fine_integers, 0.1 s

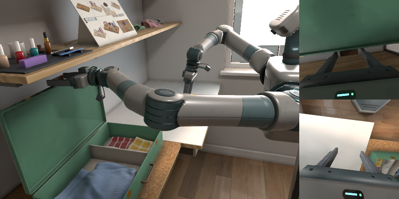R 514 -246 222, 18 -1 -98, 7 100 0, 90. L 965 256 472, 100 2 -6, -2 100 0, 93. Base. Camera 263 1012 738, 33 -86 -38, -94 -33 -7
51362,-24569,22189,976,29614,-75,9008,96502,25645,47239,-150,16345,142,9277,0,0,0

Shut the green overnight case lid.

51346,-24565,22192,975,29614,-74,9008,97239,25614,47115,-152,16343,143,9277,-22,2,2
